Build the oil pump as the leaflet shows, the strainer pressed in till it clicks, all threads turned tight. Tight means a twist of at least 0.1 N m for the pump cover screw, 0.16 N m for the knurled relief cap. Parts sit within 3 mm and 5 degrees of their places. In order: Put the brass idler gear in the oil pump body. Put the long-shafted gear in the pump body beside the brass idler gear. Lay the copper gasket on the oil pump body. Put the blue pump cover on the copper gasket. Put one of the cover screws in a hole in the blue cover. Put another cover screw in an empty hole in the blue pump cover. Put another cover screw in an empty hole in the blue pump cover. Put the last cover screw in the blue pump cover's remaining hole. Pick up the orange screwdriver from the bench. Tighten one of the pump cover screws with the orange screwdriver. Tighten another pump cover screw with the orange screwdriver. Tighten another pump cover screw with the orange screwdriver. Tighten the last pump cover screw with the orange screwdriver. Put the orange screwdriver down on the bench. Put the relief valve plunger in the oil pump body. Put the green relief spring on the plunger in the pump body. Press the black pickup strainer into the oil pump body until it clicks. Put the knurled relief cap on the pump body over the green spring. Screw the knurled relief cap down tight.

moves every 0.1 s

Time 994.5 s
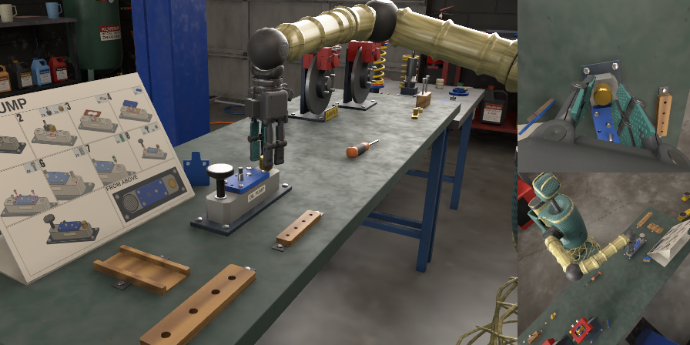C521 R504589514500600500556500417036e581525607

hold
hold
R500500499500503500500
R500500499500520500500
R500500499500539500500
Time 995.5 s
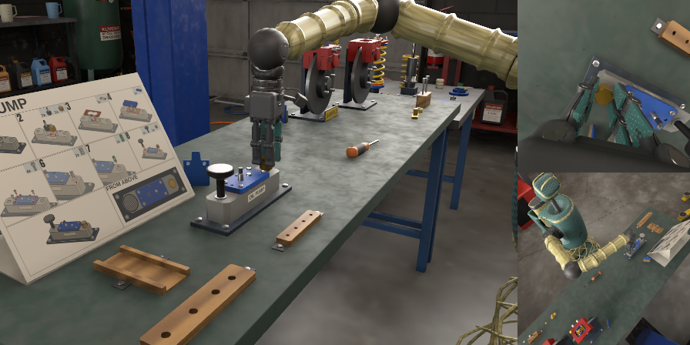C521 R504589514499600500455500411027e582518605

R500499500500552500500
R500499500500552500500
R500499501500552500500
R500499501500552500500e502489496
R500499501500552500500
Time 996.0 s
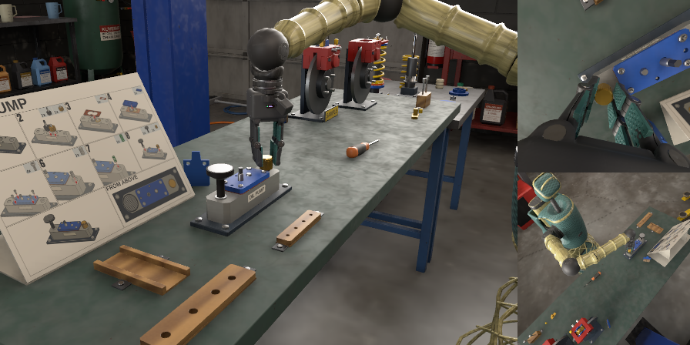C521 R504589514499600500403499476027e583510603

R500499501499553500500
R501499501500554500500
R501499501500554500500
R501499501500555499500
R501499501500555499500
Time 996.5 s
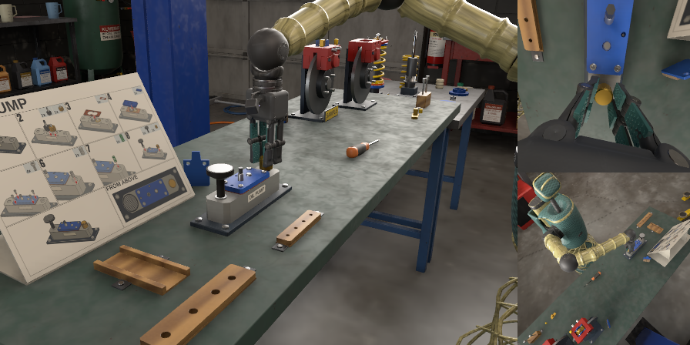C521 R504590514499600500434500576027e584502599

R501499501500555499500
R501499501500554499500
R501498501500554500500
R501498501500555500500
R501498501500555500500
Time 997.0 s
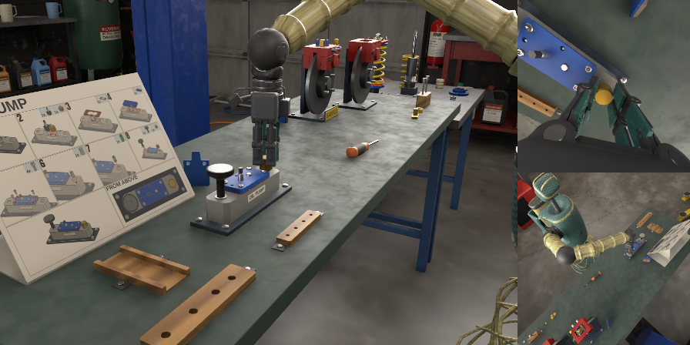C521 R504590514499600500529500596027e586491592

R501498501500555499500
R500498501500555499500
R500498501500555500500
R500497501500554500500
R500497501500554500500
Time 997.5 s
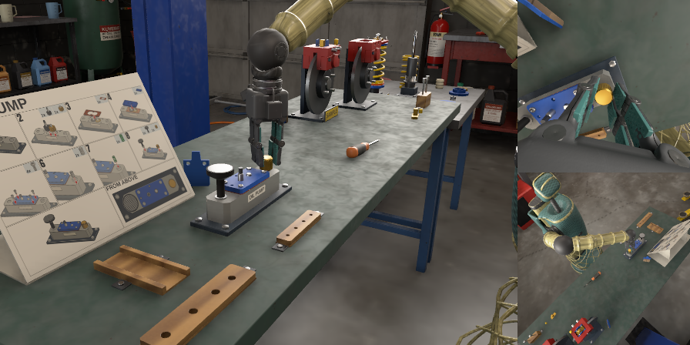C521 R504590514500600499597500525027e589479581

R500497501500555500500
R499497501501547500512
R499497501501526500500
hold
hold
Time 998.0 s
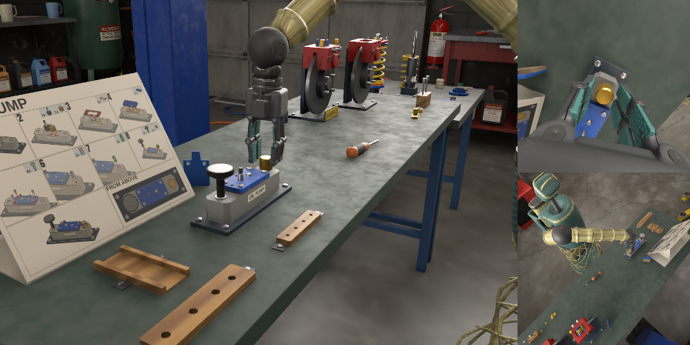C521 R504590514500600500593500463039e591471571

R500500500500491500500
R501500499500470500500e497510514
R501500500501453500500
R500501500501446500500
R500500499500446500500
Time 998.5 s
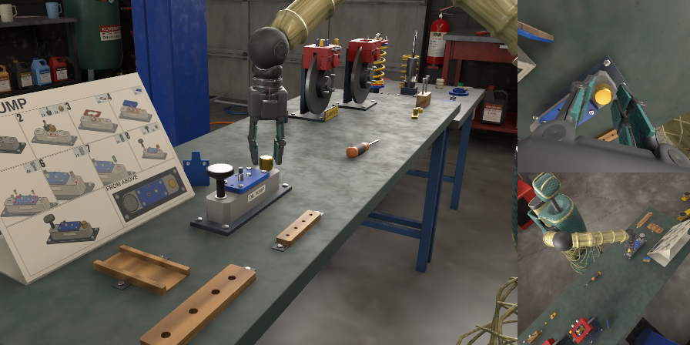C521 R504589515499600500598500521039e589477580

R500500499500446500500
R501500500500446500500
R501501500500445500500
R500501499500445500500
R500501500500446500500
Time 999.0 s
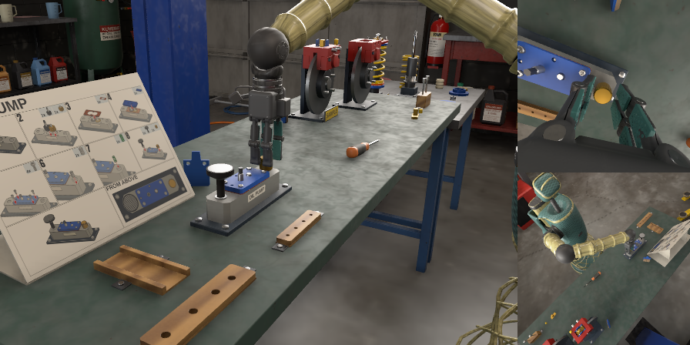C521 R504589515500600500543500590039e586490592

R500500499501446500500
R500500500501446500500
R500500499500446500500
R500501499500445500500
R500500500500445500500
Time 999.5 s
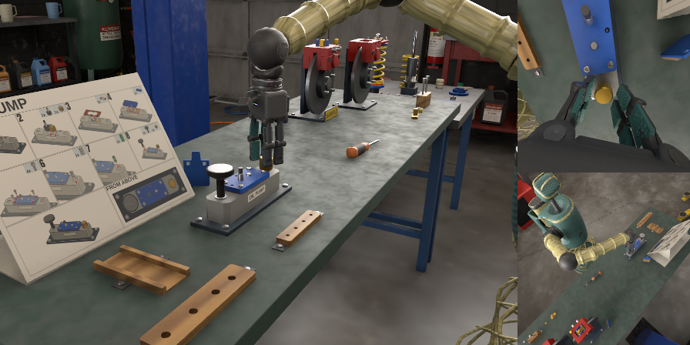C521 R504589514500600500446500584039e584502599

R500500500500446500500
R501500500500446500500
R501500499500447500500
R500500499500448500500
R500500500500448500500
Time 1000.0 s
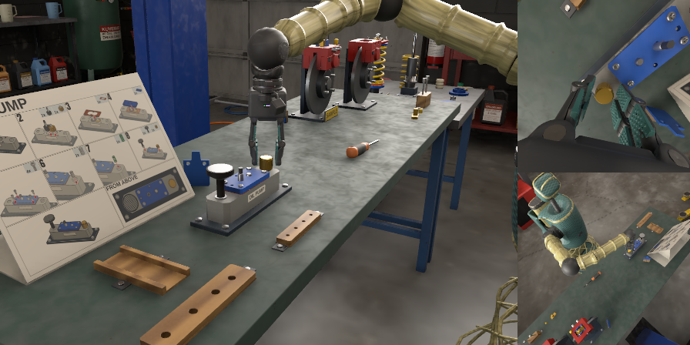C521 R504589514500600500400500491039e583511603

R500500500500448500500
R500500499500448500500
R500501499501448500500
R500500499501448500500
R501500500500448500500
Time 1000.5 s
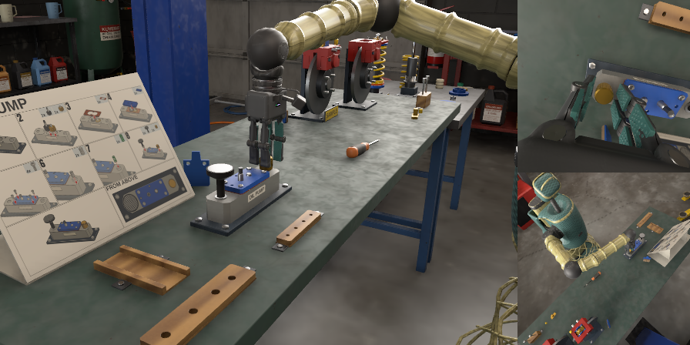C521 R504589514500600500451500413039e581518605

R500500500500448500500
R500500500500448500500
R500500499500448500500
R500500499500449500500
R500500500500464500500
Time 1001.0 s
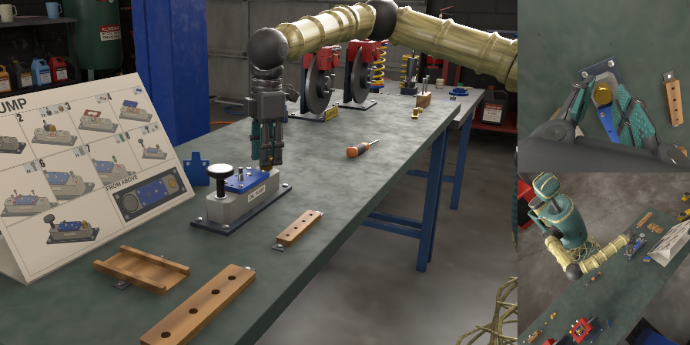C521 R504589514500600500544500410039e581524607

R500500500500484500500
hold
hold
R500500500500500500479
hold
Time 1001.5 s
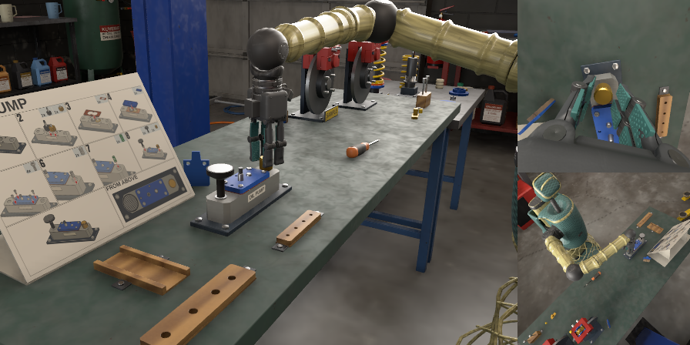C521 R504589515500600500556500417033e581525607

hold
hold
R500499499500501500500
R500499499500516500500
R500499499500536500500e501495499
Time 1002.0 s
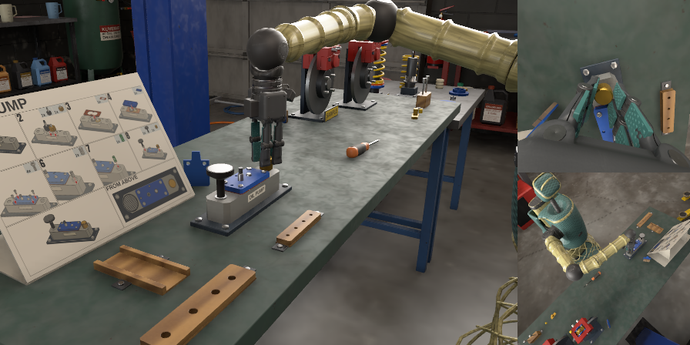C521 R504589515500600500542500409027e581524607

R500499499500548500500
R500499500500552500500
R500499500500552500500
R500499500500552500500
R500499500500552500500
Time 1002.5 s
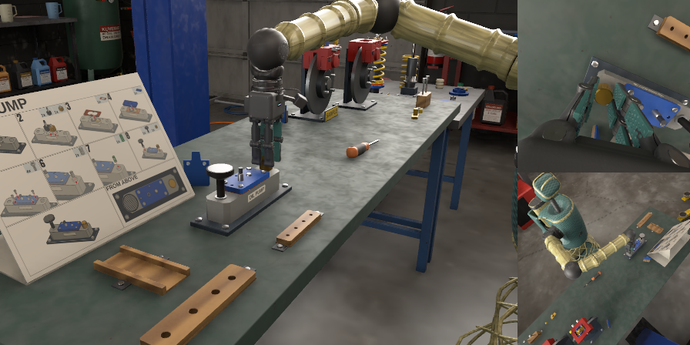C521 R504589514500600500450500413027e581518605

R500499500500552500500
R500499500500552500500e502489497
R500499501500552500500
R500499501500552500500
R500499501500553500500
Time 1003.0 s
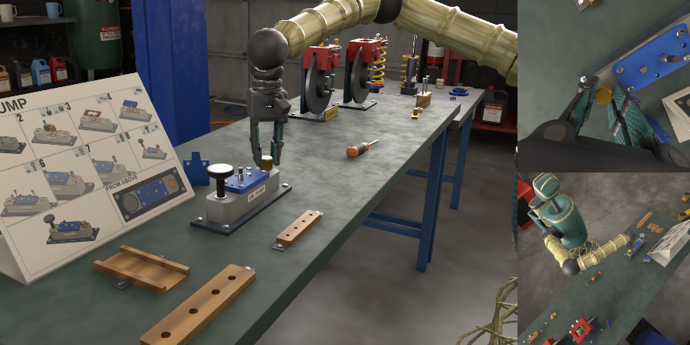C521 R504590514500600500400499492027e582512603

R501499501500553500500
R501499501500553500500
R501499501500554499500
R501499501500555499500
R501499501500555499500
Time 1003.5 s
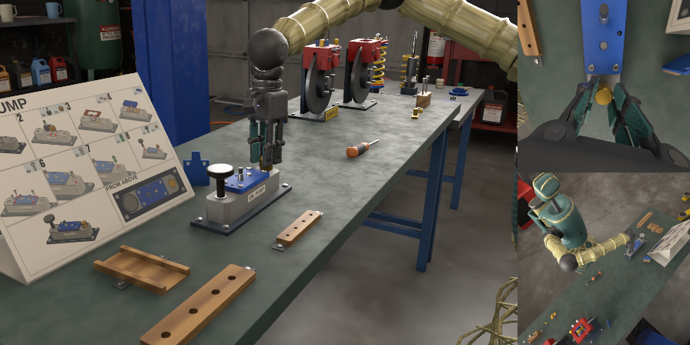C521 R504590514499600499439500580027e584502599

R501499501500554499500
R501498501500554499500
R501498501500555499500
R501498501500555499500
R501498501500555500500
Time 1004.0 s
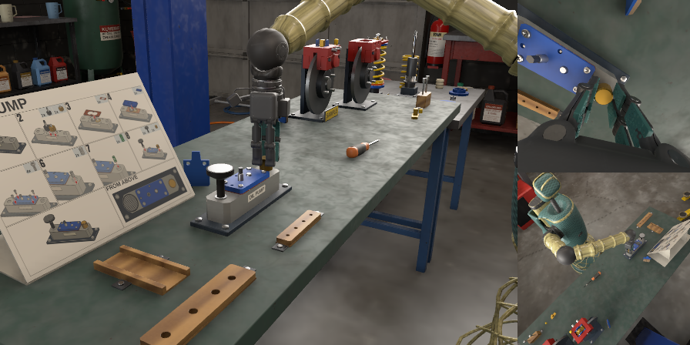C521 R504590514500600500535501594027e586492593

R501498501500555500500
R501498501500554500500
R500498501500554500500
R500497500500555500500
R500497501500555500500
